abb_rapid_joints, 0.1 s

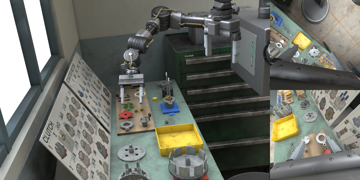R joints 102 19 -116 84 -22 20 -90, 630 10 913, 12 70 -70, 98 -18 -1, 69. L joints 162 41 -113 130 -77 58 -157, 320 270 1160, 0 0 -100, -47 88 0, 110. Torso joints 637. Base. Camera 638 1266 1490, -2 -92 -39, -99 6 -10
T_ROB_R: MoveAbsJ [101.8,19.0,-116.1,83.9,-21.9,20.0,-90.3], vmax, fine, tool0;
T_ROB_R: g_MoveTo 69.1;
T_ROB_L: MoveAbsJ [162.4,40.7,-112.7,129.9,-77.4,57.9,-157.2], vmax, fine, tool0;
T_ROB_L: g_MoveTo 110.0;
Set_torso [637.1];
Set_base [0.0,0.0,0.0];

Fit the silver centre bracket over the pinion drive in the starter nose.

T_ROB_R: MoveAbsJ [95.5,9.8,-119.8,60.3,-16.8,44.5,-105.0], vmax, fine, tool0;
T_ROB_L: MoveAbsJ [162.4,40.7,-112.7,130.0,-77.4,58.0,-157.2], vmax, fine, tool0;
Set_base [0.1,0.0,0.0];
